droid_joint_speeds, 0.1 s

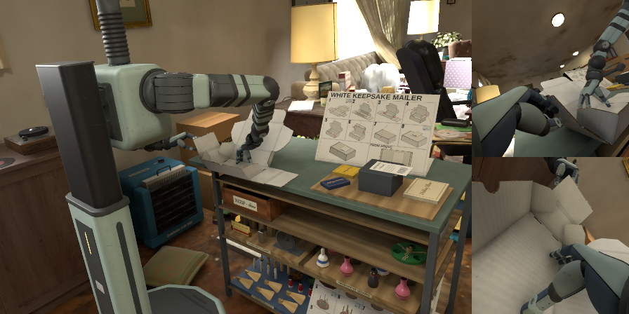R joints 84 18 56 71 16 -18 -105, 525 -17 731, 2 3 -100, 18 98 3, 81, tips 13 -15 102, 18 86 105, 2 94 103, -11 91 102. L joints 19 67 109 104 -30 -18 -96, 440 183 806, 36 -74 -56, -74 14 -66, 9, tips 13 -28 105, 17 -49 106, 3 -51 106, -11 -51 102. Torso joints 701. Base. Camera -503 -949 1283, 68 65 -35, 66 -74 -9

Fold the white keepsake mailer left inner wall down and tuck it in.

[0.00, 0.00, 0.00, 0.00, 0.00, 0.00, 0.00, 0.04, 0.000, 0.010, 0.000, 0.000, -0.014, 0.008, 0.000, -0.011, 0.000, 0.000, 0.000, 0.000, 0.46, 0.00, -0.10, -0.21, 0.54, -0.50, -0.25, 0.88, 0.000, 0.000, 0.000, 0.009, -0.009, -0.005, 0.000, 0.000, 0.000, 0.000, 0.000, 0.000, 0.000, 0.000, 0.000, 0.00]
